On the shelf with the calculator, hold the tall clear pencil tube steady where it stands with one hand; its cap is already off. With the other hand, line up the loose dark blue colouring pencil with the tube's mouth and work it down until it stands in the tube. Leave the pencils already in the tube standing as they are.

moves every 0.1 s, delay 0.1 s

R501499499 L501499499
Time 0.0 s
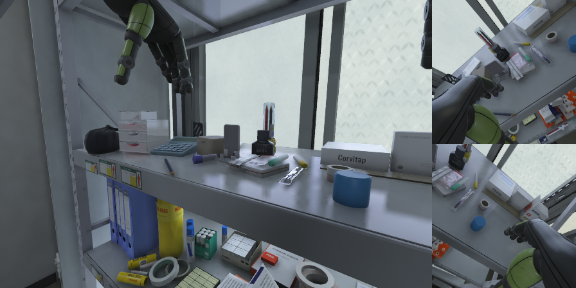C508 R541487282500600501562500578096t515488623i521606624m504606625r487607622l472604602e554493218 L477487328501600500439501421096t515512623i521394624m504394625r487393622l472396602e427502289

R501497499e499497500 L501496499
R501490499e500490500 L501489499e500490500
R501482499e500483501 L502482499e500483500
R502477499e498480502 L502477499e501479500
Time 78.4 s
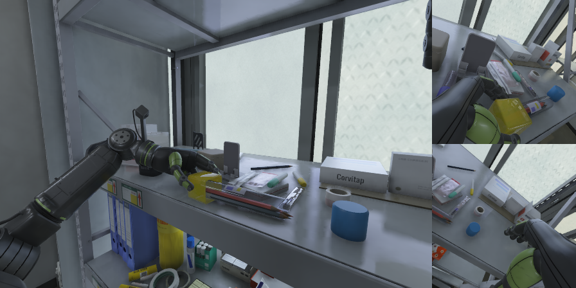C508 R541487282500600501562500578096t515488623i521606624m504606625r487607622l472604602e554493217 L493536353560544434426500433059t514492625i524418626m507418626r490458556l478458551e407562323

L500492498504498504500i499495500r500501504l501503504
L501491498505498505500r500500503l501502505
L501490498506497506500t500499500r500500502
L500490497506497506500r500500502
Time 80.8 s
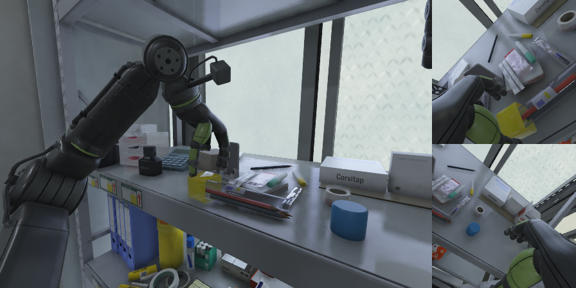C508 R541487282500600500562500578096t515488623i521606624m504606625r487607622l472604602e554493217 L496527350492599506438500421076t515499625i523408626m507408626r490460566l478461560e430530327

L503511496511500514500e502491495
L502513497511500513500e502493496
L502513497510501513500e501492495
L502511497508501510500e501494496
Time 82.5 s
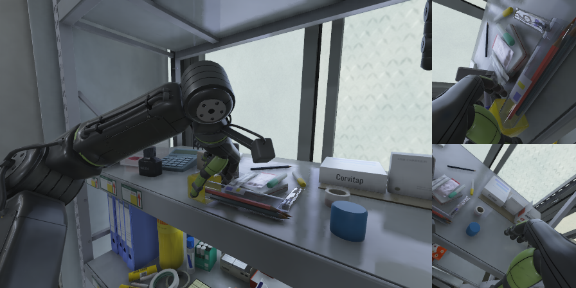C508 R541487282500600501562500578096t515488623i521606624m504606625r487607622l472604602e554493217 L496537350461587531438500421070t515496625i523411626m507411626r490460566l478461560e431525324

Lt499496500i500504500m500505500
Lt499496500i500504500m500505500
Lt500496500i500504500m500505500
Lt500496500i500504500m500505500
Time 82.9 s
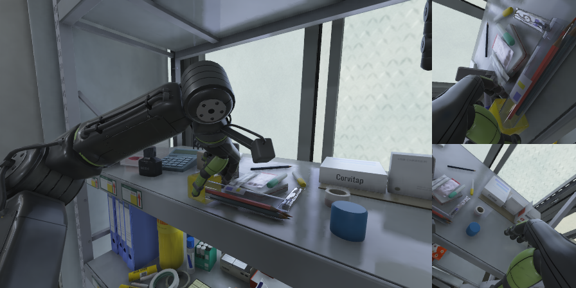C508 R541487282500600501562500578096t515488623i521606624m504606625r487607622l472604602e554493217 L496537350461587531438500421060t515491625i523416626m507417626r490460566l478461560e431525324

Lt500496500i500505500m500505500
Lt500496500i500505500m500506500
Lt500501500i500505500m500500499
Li500505500
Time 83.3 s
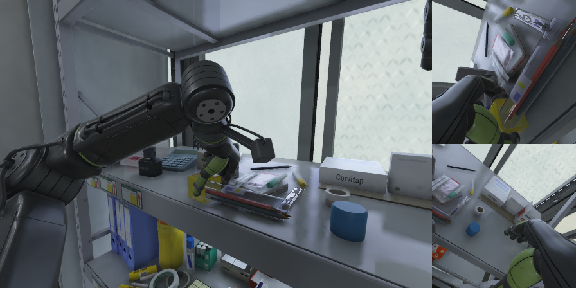C508 R541487282500600501562500578096t515488623i521606624m504606625r487607622l472604602e554493217 L496537350461587531438500421052t515489625i523421626m507422626r490460566l478461560e431525324

Lt500499500i500501500m500502500
Lt501490499i500502499m500506499r500500499l501500499
Lt501483499i500505499m500508499r500500497l501500497
Lt501480498i499508499m499509498
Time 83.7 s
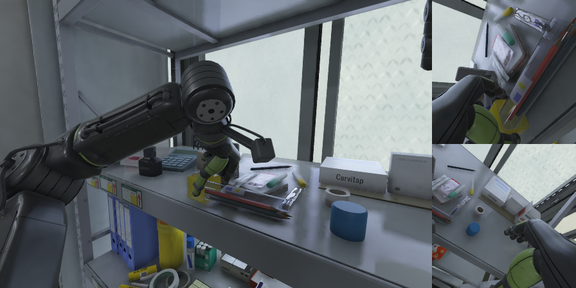C508 R541487282500600501562500578096t515488623i521606624m504606625r487607622l472604602e554493217 L496537350461587531438500421051t515489624i524423626m507423625r490460566l478461560e431525324

Lt501482498r500500497l501500497
Lt501482497i499510498m500511497r500500497l501500497
Lr500500497
Lr500500497l500500498
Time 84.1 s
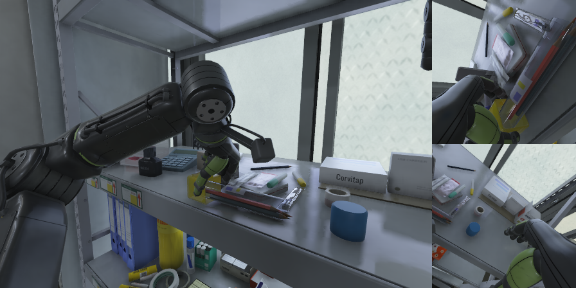C508 R541487282500600501562500578096t515488623i521606624m504606625r487607622l472604602e554493217 L496537350461587531438500421049t515487625i523424625m506423625r490460562l479461556e431525324

hold
L500498498i499508499r500499497l500500498
L500497499499500498500
L500496499498500496500
L499496499497499496500r499499499l500499499
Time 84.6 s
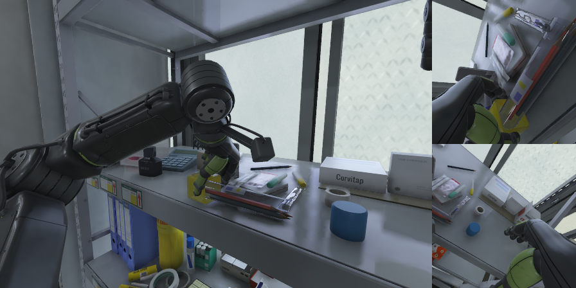C508 R541487282500600501562500578096t515488623i521606624m504606625r487607622l472604602e554493217 L496537350462587530438500422049t515488624i523424625m507424625r491460558l479461553e431525324

L499496498497499497500
L500496498497500497500
L500496498497501496500t500481498i500508499r500498499l500499499
L500496499498500496500
